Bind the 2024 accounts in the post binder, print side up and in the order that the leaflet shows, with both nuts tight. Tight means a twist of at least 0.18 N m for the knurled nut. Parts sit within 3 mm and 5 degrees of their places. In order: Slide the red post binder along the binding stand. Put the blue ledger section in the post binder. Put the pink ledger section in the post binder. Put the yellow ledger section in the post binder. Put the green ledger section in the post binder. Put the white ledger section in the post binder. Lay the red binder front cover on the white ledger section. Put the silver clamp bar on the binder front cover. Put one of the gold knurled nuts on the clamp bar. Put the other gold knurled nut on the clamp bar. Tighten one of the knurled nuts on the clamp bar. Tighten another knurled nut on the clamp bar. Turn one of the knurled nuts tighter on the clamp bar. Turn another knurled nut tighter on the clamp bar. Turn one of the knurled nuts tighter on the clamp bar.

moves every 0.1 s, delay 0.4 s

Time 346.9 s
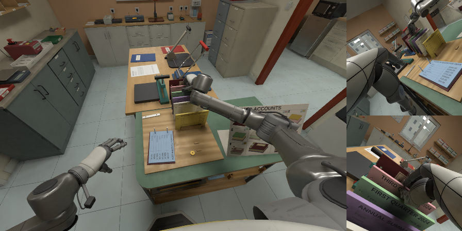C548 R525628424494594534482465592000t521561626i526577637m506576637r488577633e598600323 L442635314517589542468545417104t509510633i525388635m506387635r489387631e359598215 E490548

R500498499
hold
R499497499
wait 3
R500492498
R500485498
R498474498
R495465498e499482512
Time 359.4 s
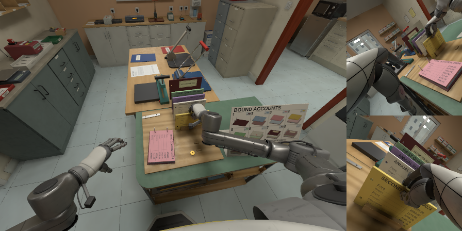C548 R532649385493594534483466592003t520557628i526577636m506576636r489577631e616611299 L442635314517589542468545417104t509510633i525388635m506387635r489387631e358598215 E490548

Rt506525479r500487497
Rt506524480r501487496
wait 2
R501493499
R500486499
R499477499500502501500
R498473498498503502500
R498477498492508507500e497492512
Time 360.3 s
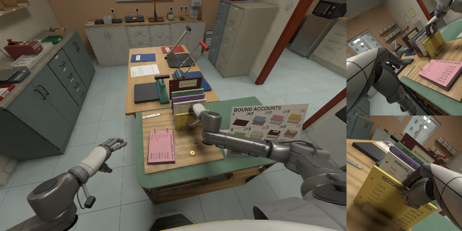C548 R532650385493594534482465592000t521560626i526576638m507575637r489576632e617610299 L442635314516589542468545417104t509510633i525388635m506387635r489387631e358598215 E490548

R498485498487513512500e494496511
R498491496485515514500i499487498r500503500
R497494494485514514500m500492498r500507501
R496495491485514514500r500509501
R496496489485515514500t505521483m500491497r500506501
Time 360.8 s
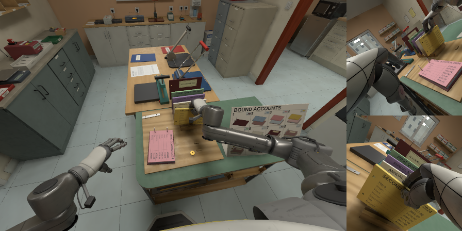C548 R531640384490595530488469594000t521561625i526578638m507574636r489572631e617607303 L442635314516589542468545417104t509510633i525388635m506387635r489387631e358598215 E490548

R496497487485515514500r500499500
R494499486485514514500t505520484r500495500
R494501485485514514500e492509497
R493502483484514514500
R492502482485514514500
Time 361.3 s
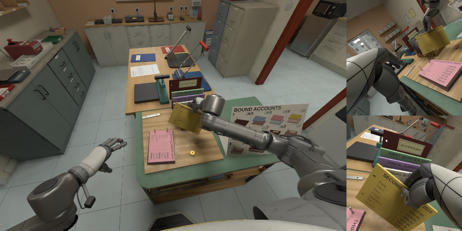C548 R528637380469595508519497598000t521562624i526578638m507575637r489580632e613610304 L442635314516589542468545417104t509510633i525388635m506387635r489387631e358598215 E490548

R491503481485514514500
R490505481485514514500
R489507480485514514500
R487508480485514515500
R486510480485514515500
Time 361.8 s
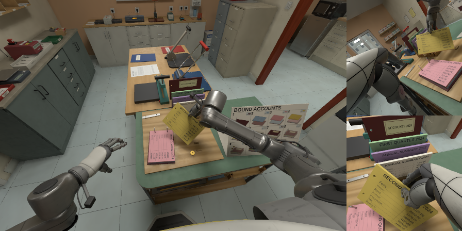C548 R524638373448585495538529588000t521562624i526578638m507576637r489576632e609616301 L442635314516589542468545417104t509510633i525388635m506387635r489387631e359598215 E490548

R484512481485514515500
R482513481484513514500e484519481
R480515483484513514500e482519480
R478518485485514514500e478520477
R475521488485514515500e474521476
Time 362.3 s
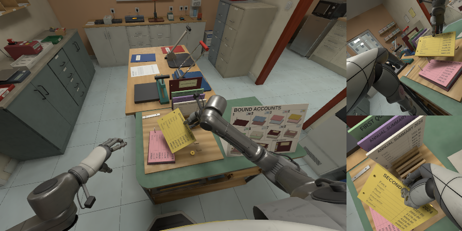C548 R516642362423563491546564561000t521562624i526579638m507576637r489576632e602627292 L442635314517589542468545417104t509510633i525388635m506387635r489387631e359598215 E490548

R474521491486513514500e473518479
R483514495491509508500
R494505498
hold
hold
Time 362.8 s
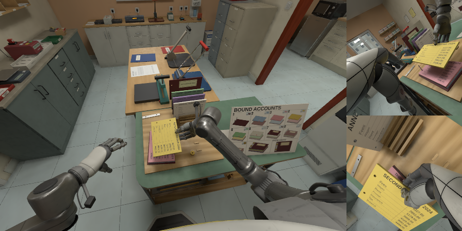C548 R503650354408539498537589528000t521562624i526579638m507576637r489576632e591637280 L442635314516589542468545417104t509510633i525388635m506387635r489387631e359598215 E490548

hold
R501498499500500501500
R501504499500499501500
R500514500498497501500
R500517501498497501500
